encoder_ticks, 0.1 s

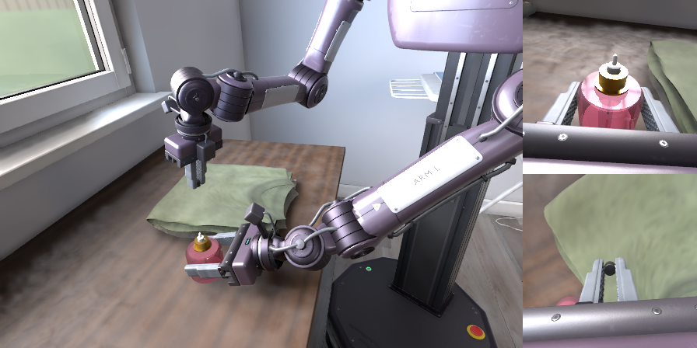R joints 13 18 -11 93 27 -105 63, 509 -329 119, 2 -21 -98, -99 -13 1, 13. L joints 41 -8 -86 28 11 21 -129, 591 -201 41, 52 -81 -25, -84 -54 0, 67. Torso joints 790. Base. Camera 772 209 449, -56 -67 -49, -74 67 -7
2197,2248,1927,3108,2359,854,2761,13,2512,1954,1065,2364,2178,2288,578,67,790,0,0,2048

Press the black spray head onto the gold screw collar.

2254,2210,1870,3056,2346,864,2776,0,2512,1955,1065,2364,2178,2287,577,57,790,0,0,2048
